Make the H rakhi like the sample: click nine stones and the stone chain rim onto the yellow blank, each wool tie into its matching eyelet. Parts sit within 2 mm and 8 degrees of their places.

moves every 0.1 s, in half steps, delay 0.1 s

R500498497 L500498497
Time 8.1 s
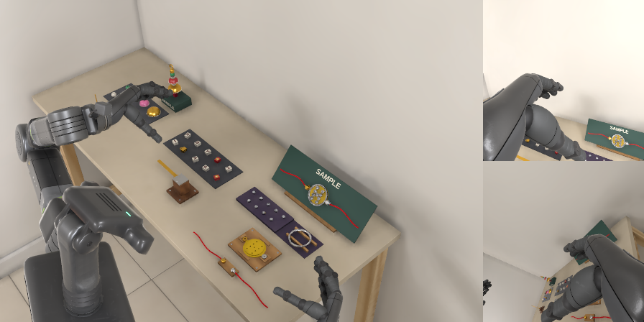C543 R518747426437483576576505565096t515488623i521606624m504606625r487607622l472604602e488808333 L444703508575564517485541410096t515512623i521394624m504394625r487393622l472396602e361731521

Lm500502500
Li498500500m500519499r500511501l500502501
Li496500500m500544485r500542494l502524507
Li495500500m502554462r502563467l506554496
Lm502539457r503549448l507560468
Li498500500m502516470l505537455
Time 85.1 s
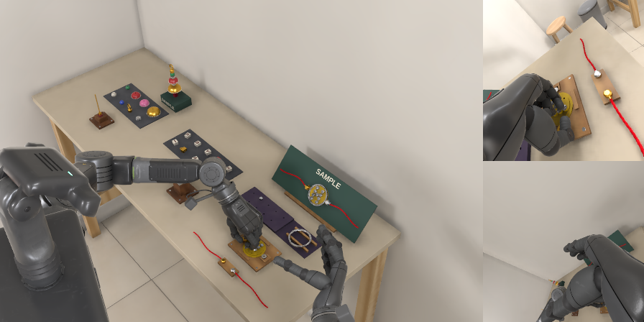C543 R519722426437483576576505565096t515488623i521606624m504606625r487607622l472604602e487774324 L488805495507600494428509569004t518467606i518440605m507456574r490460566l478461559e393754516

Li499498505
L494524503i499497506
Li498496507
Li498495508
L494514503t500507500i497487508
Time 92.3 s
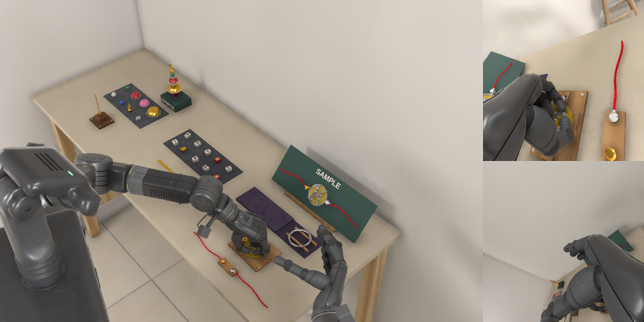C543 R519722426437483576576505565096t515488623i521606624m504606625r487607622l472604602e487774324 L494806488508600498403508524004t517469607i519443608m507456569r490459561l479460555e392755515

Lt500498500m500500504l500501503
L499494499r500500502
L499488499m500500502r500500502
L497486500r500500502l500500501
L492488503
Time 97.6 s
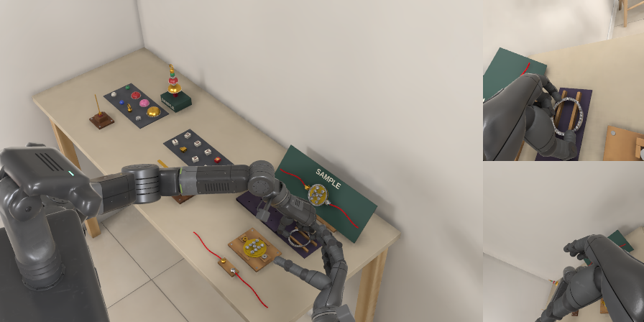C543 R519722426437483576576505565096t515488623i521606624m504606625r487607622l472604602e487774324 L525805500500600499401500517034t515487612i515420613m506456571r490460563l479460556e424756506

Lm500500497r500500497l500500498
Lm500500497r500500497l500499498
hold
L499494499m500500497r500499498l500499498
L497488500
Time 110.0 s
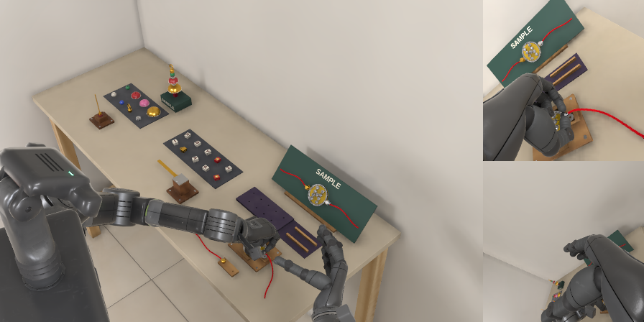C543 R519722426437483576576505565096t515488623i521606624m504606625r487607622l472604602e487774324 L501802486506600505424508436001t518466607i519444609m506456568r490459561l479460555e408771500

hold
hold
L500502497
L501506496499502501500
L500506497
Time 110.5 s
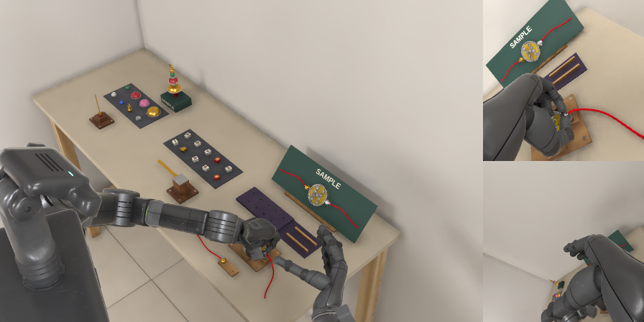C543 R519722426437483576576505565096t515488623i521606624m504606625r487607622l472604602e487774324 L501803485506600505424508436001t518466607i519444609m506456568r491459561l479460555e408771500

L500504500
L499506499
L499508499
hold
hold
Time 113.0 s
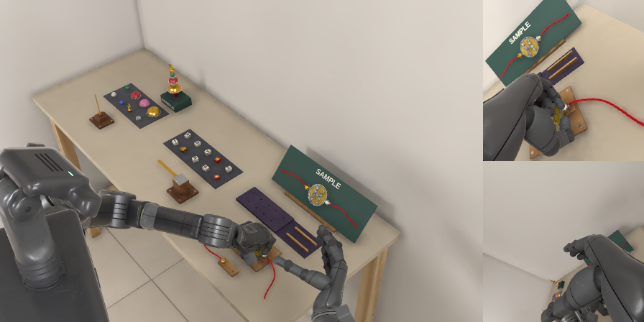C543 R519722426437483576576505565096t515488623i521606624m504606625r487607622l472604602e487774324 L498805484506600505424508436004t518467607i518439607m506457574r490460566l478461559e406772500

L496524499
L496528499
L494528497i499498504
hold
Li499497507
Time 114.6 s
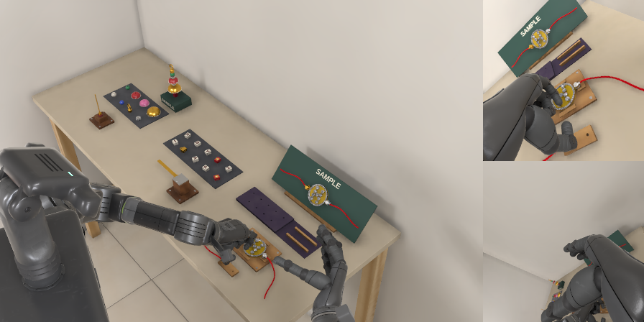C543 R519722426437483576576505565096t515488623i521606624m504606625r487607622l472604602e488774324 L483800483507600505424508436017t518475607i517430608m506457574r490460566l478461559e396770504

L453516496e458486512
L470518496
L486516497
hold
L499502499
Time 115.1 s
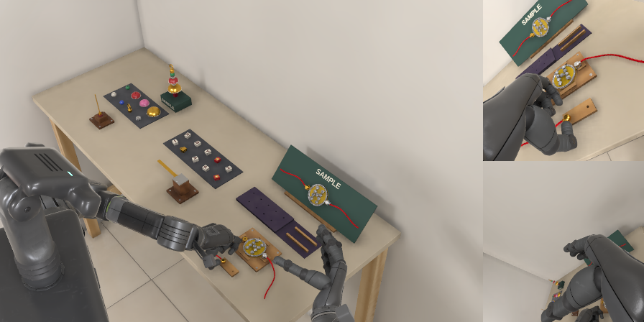C543 R519722426437483576576505565096t515488623i521606624m504606625r487607622l472604602e488774324 L474804482506600505424508436016t517475607i517431608m506457574r490460566l478461559e386768506

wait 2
L499506501t500497500i500505500
L499510501
L499510501t500497500i500505500
L500508500t500497500i501505500
L500504500i501505500
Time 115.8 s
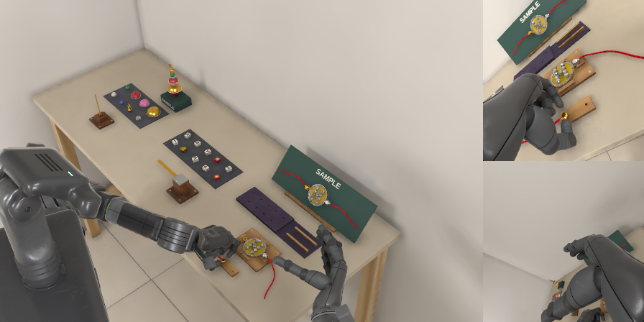C543 R519722426437483576576505565096t515488623i521606624m504606625r487607622l472604602e488774324 L474806482506600505424508436011t517472607i518436608m506457574r490460566l478461559e385768506

Lt500497500i501505500
L500498500t500497499i500505500
Lt500496499i500505500
Lt500496500i500505500
Lt500497500i500503500
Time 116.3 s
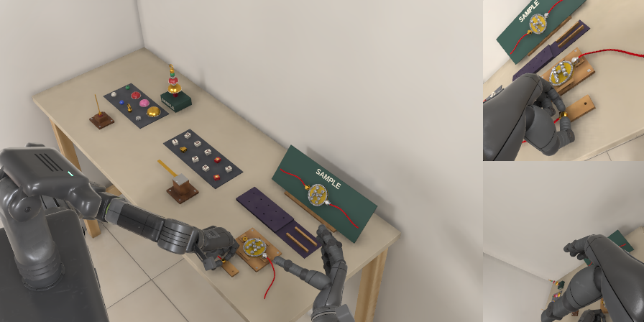C543 R519722426437483576576505565096t515488623i521606624m504606625r487607622l472604602e488774324 L474807483506600505424508436002t517467606i518444608m506457574r490460566l478461559e385768506

Lt500499499i500502498r500500499
Li501503497m500500497r500500497l501500498
hold
Lt501497499i501504499m500500497r500500497l501500497
L499490499t500497499m500500497r500500497
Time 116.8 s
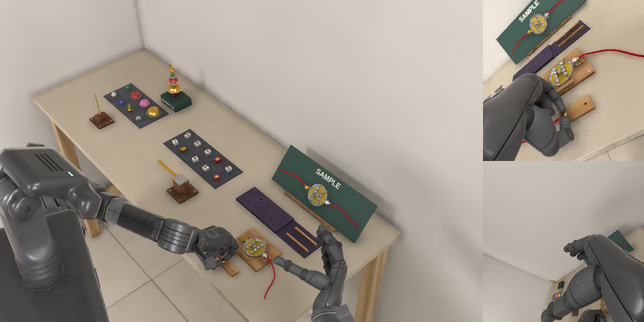C543 R519722426437483576576505565096t515488623i521606624m504606625r487607622l472604602e487774324 L474807483506600505424508436001t517467606i519444608m506456572r490460564l479461558e385768506

L500482500
L506476506i500504498m500500497r500499498l500499498
L513476515
L525476532
L535480548
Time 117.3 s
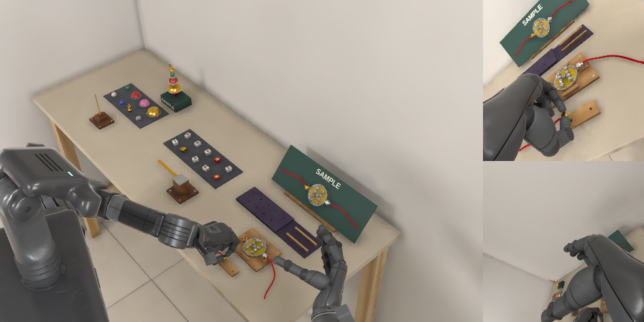C543 R519722426437483576576505565096t515488623i521606624m504606625r487607622l472604602e488774324 L476803484506600505424508436001t517467607i518445609m507456568r490459560l479460555e386767507

L542486555
L542492555
L536500546
L529506536
L517510522
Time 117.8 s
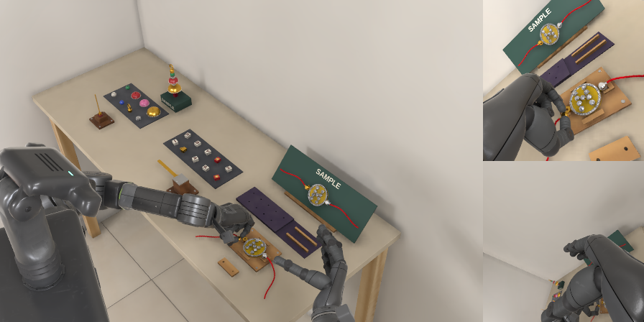C543 R519722426437483576576505565096t515488623i521606624m504606625r487607622l472604602e488774324 L486800497506600505424508436001t517467607i518445609m507456567r490459560l479460554e391764509

L509510511
hold
hold
L499498499
hold
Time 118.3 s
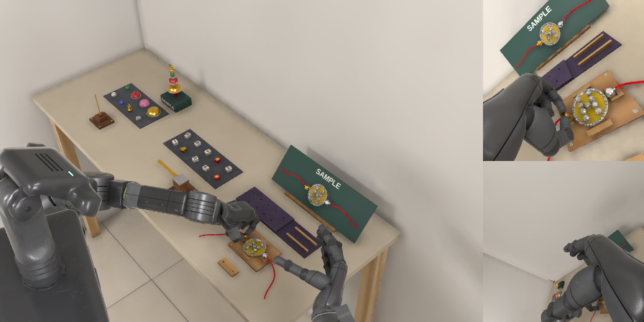C543 R519722426437483576576505565096t515488623i521606624m504606625r487607622l472604602e488774324 L488802501506600505424508436001t517467607i518445609m507456567r490459560l479460554e392765509

hold
L500502500
L501506501499502501500
L500508500
L500506500e500496503
L499506499
L499504499
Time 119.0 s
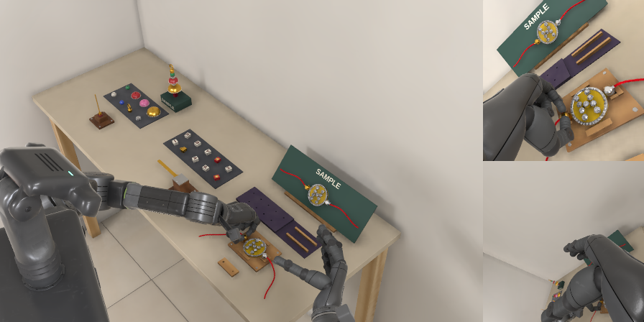C543 R519722426437483576576505565096t515488623i521606624m504606625r487607622l472604602e487774324 L489804501505600504423507436001t517467607i518445609m507456567r490459560l479460554e392764509

L500504497
hold
hold
hold
Lt500498499i500502499
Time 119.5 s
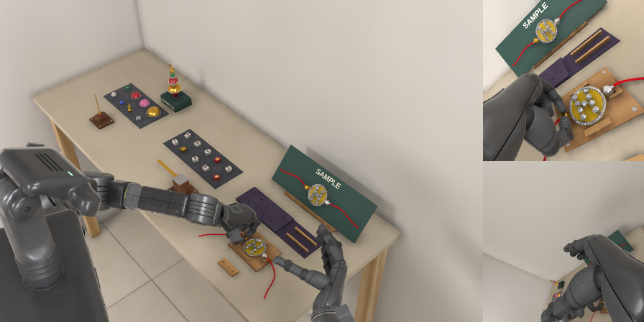C543 R519722426437483576576505565096t515488623i521606624m504606625r487607622l472604602e487774324 L489805501506600504423507436001t517467607i518444609m507456567r490459560l479460554e392764509

Lt500500501i500501500
Lt500501500i500499500
Lt500502500i500498500
Lt500503500i500497500
Li499495500m500500501r500500501l500500501
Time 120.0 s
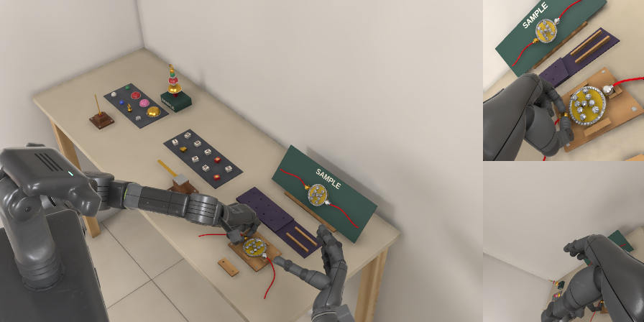C543 R519722426437483576576505565096t515488623i521606624m504606625r487607622l472604602e487774324 L489805501505600504423507436002t517467607i518444609m507456567r490459560l479460554e392764509

Lt500500499i499496499m500500504r500500502l500501502
Lt500498499m500500505r500501503l500501504
L499494499i500500499m500500502r500501503l501501503
L499488499m500500502r500500502l500500502
L496488499m500500502r500500502l500500501
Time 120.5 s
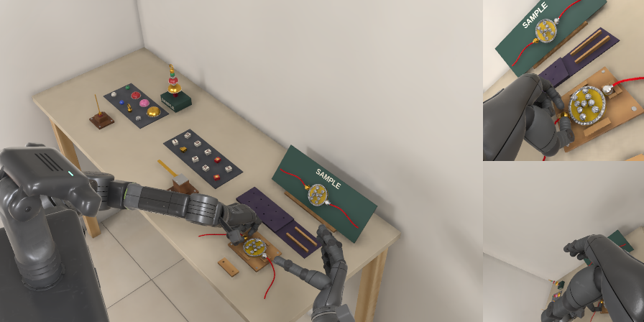C543 R519722426437483576576505565096t515488623i521606624m504606625r487607622l472604602e487774324 L489805501506600504423507436005t517468606i518439608m507457571r490460563l479461558e392764509

L491492494501498499500l500500501
L484496490m500500502r500500502
L480496489
L484498490
L491504494
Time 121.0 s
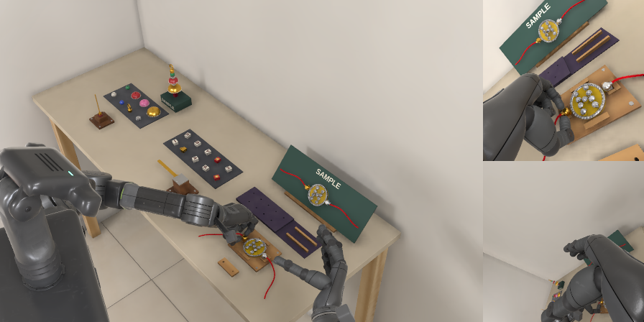C543 R519722426437483576576505565096t515488623i521606624m504606625r487607622l472604602e487774324 L486804499506600505424508436004t517467606i518439608m507457574r490460566l478461559e390764509

L497512497
L500518500
L499522499
L497526497500500500500
L496530496i499498503
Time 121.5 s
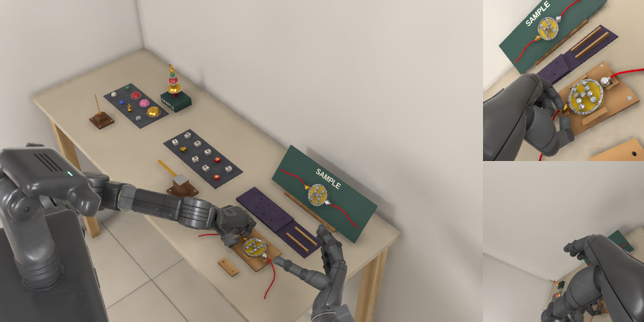C543 R518722426437483576576505565096t515488623i521606624m504606625r487607622l472604602e487774324 L485805499507600506424509435003t517467606i519440605m507457574r490460566l478461559e389765509

Li499498505
Li499497506
Li498497507
Li498496507
L494516494t500507500i498487507
L496498496t499511501i496479507
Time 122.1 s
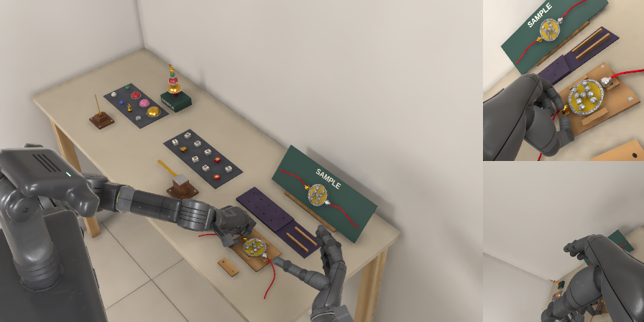C543 R518722425437483576576505565096t515488623i521606624m504606625r487607622l472604602e487774324 L485806499510599506425511435004t517467606i519441605m507457574r490460566l478461559e388765509

L497480497504504501500t498514502i496471505
L497468500514506491500t497515509i496467509
L496462496522510483500t498512507i499485506
L493456490524512478500i501502504e475484509
L493454487524512478500t500504502i501510501
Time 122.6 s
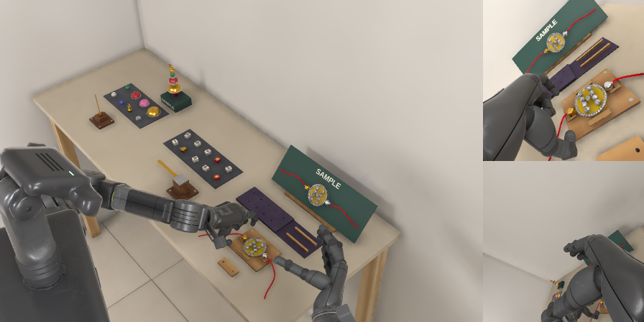C543 R519722426437483576576505565096t515488623i521606624m504606625r487607622l472604602e488774324 L485799499517597516422523442042t515488614i514406616m507457574r490460566l478461559e386764510

L493456487524512478500
L493458485525512477500i500504500
L491460483525512477500
L490462479524512478500
L488462478524512478500
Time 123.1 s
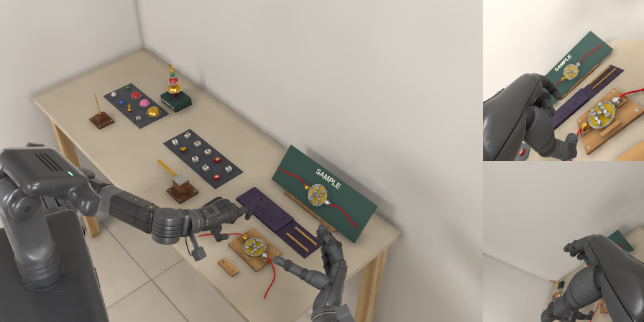C543 R519722426437483576576505565096t515488623i521606624m504606625r487607622l472604602e487774324 L483786495541584535425553460039t515491616i515416617m507457574r490460566l478461559e377761511

L490466476524512478500
L491472480522510480500
L493482487517506486500
L497490494e496494504
L500496497501502499500
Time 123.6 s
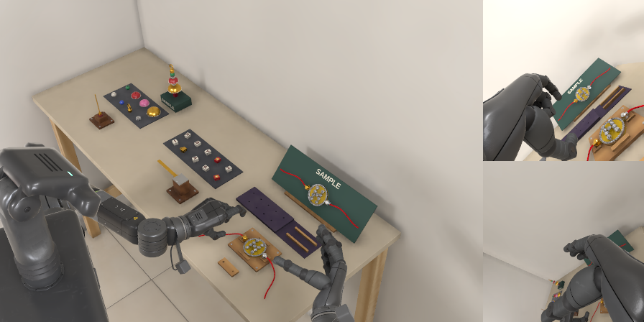C543 R518722426437483576576505565096t515488623i521606624m504606625r487607622l472604602e487774324 L481780491555571544431568475039t515491616i515416617m507457574r490460566l478461559e373761510

hold
hold
hold
hold
hold
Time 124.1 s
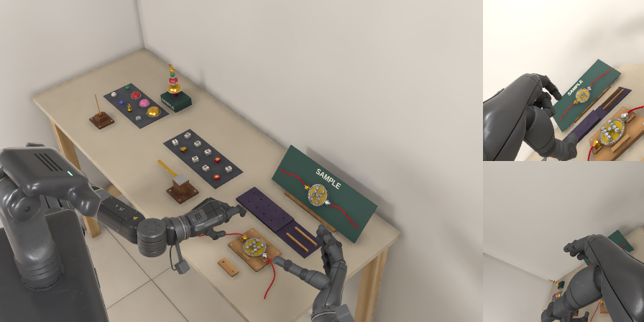C543 R519722426437483576576505565096t515488623i521606624m504606625r487607622l472604602e487774324 L482780491555571544431568476039t515491616i515416617m507457574r490460566l478461559e373760510

hold
hold
hold
hold
hold
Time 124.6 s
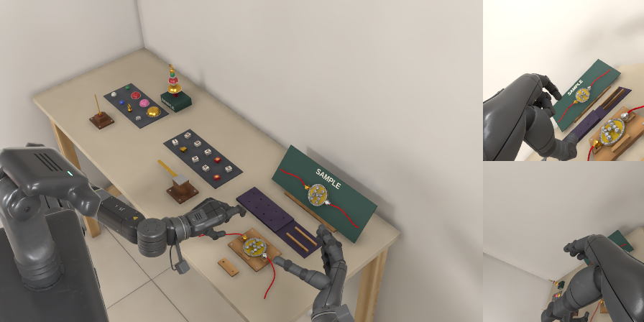C543 R519722426437483576576505565096t515488623i521606624m504606625r487607622l472604602e487774324 L482780491555571544431568476039t515491616i515416617m507457574r490460566l478461559e373760510

done
